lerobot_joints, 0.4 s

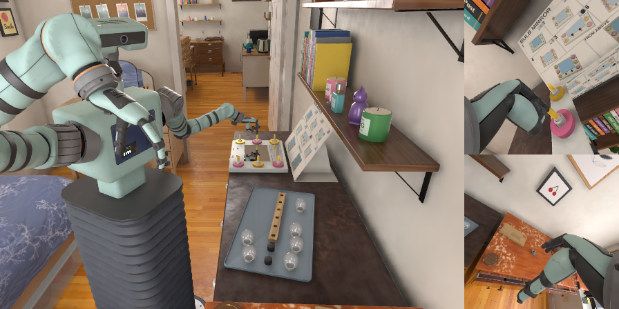R joints 97 89 -49 100 131 -116 75, 451 -333 493, 0 0 -100, 100 0 0, 81, tips 13 -10 103, 18 89 104, 3 90 105. L joints -23 38 66 78 86 -60 -14, 152 780 83, 32 16 -94, -70 -62 -34, 0, tips 18 -38 68, 14 -42 105, 5 -36 62. Torso joints 300. Base. Camera 810 -661 713, -44 79 -43, 88 48 -2
{"right_j1.pos": 97.4, "right_j2.pos": 88.8, "right_j3.pos": -48.6, "right_j4.pos": 99.9, "right_j5.pos": 131.4, "right_j6.pos": -115.6, "right_j7.pos": 75.0, "right_grip.pos": 100, "right_thumb_x.pos": 12.6, "right_thumb_y.pos": -10.4, "right_thumb_z.pos": 103.3, "right_index_x.pos": 17.8, "right_index_y.pos": 89.0, "right_index_z.pos": 104.3, "right_middle_x.pos": 3.4, "right_middle_y.pos": 89.6, "right_middle_z.pos": 105.3, "left_j1.pos": -22.8, "left_j2.pos": 37.5, "left_j3.pos": 65.9, "left_j4.pos": 77.7, "left_j5.pos": 86.1, "left_j6.pos": -59.8, "left_j7.pos": -14.0, "left_grip.pos": 0, "left_thumb_x.pos": 17.9, "left_thumb_y.pos": -37.5, "left_thumb_z.pos": 67.5, "left_index_x.pos": 14.1, "left_index_y.pos": -42.3, "left_index_z.pos": 105.2, "left_middle_x.pos": 5.0, "left_middle_y.pos": -36.4, "left_middle_z.pos": 62.5, "t1.pos": 300.0, "forward.pos": 0.0, "left.pos": 0.0, "turn_left.pos": 0.0}

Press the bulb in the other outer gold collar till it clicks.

{"right_j1.pos": 97.5, "right_j2.pos": 88.7, "right_j3.pos": -48.6, "right_j4.pos": 99.8, "right_j5.pos": 131.5, "right_j6.pos": -115.7, "right_j7.pos": 75.0, "right_grip.pos": 100, "right_thumb_x.pos": 12.6, "right_thumb_y.pos": -10.3, "right_thumb_z.pos": 103.3, "right_index_x.pos": 17.8, "right_index_y.pos": 89.0, "right_index_z.pos": 104.3, "right_middle_x.pos": 3.4, "right_middle_y.pos": 89.6, "right_middle_z.pos": 105.3, "left_j1.pos": -21.2, "left_j2.pos": 41.7, "left_j3.pos": 64.6, "left_j4.pos": 76.2, "left_j5.pos": 84.5, "left_j6.pos": -60.8, "left_j7.pos": -9.9, "left_grip.pos": 0, "left_thumb_x.pos": 18.8, "left_thumb_y.pos": -37.8, "left_thumb_z.pos": 67.9, "left_index_x.pos": 14.2, "left_index_y.pos": -40.5, "left_index_z.pos": 105.0, "left_middle_x.pos": 4.9, "left_middle_y.pos": -36.4, "left_middle_z.pos": 62.4, "t1.pos": 299.6, "forward.pos": 0.1, "left.pos": 0.0, "turn_left.pos": 0.0}
